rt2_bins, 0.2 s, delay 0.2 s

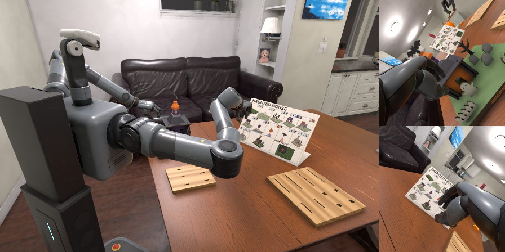R 589 -440 273, 33 -9 -94, 91 -24 34, 23, tips 16 27 124, 25 67 125, 6 66 125, -13 40 66. L 595 113 170, 40 -19 -90, -43 83 -37, 26, tips 17 -30 123, 26 -72 124, 6 -72 124, -13 -40 66. Base. Camera -396 -650 673, 81 42 -42, 46 -89 1

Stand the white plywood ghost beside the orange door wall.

0 128 128 128 128 128 128 191 128 128 128 128 128 128 128 128 128 128 128 128 129 134 132 128 128 130 187 128 128 128 128 128 128 128 128 128 128 128 128 128 128 128
